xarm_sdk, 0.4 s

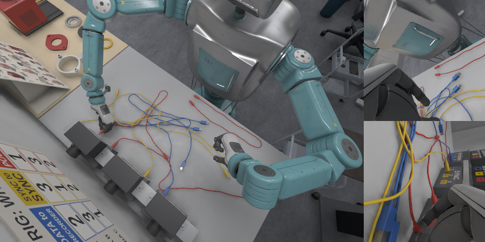R 667 -248 34, 60 -5 -80, 7 100 -1, 0, tips 15 36 124, 16 57 125, 7 44 64. L 486 208 253, 18 -25 -95, 81 58 0, 12, tips 15 -28 124, 15 -66 126, 6 -43 74. Base. Camera 659 174 809, -31 -20 -93, -62 78 4
right.set_servo_cartesian([667.2, -247.6, 34.3, -179.2, 36.8, 176.4])
right.set_gripper_position(0)
right.move_thumb(14.9, 35.7, 123.6)
right.move_index(16.0, 56.7, 125.2)
right.move_middle(6.8, 44.2, 63.6)
left.set_servo_cartesian([486.1, 207.6, 252.9, 179.9, 17.9, 125.5])
left.set_gripper_position(105)
left.move_thumb(15.5, -27.7, 124.3)
left.move_index(15.1, -65.9, 125.5)
left.move_middle(6.3, -43.2, 74.0)
base.move(0.0, 0.0, 0.0)

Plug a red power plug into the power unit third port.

right.set_servo_cartesian([676.1, -248.2, 35.3, -178.0, 37.3, 177.7])
right.move_thumb(19.0, 65.5, 110.0)
right.move_index(21.8, 28.2, 109.4)
right.move_middle(6.7, 44.2, 63.4)
left.set_servo_cartesian([486.0, 207.7, 252.9, 179.9, 17.9, 125.5])
left.set_gripper_position(106)
left.move_thumb(15.6, -27.5, 124.1)
left.move_index(14.9, -66.1, 125.3)
left.move_middle(6.7, -44.1, 73.7)
base.move(0.2, 0.0, 0.0)
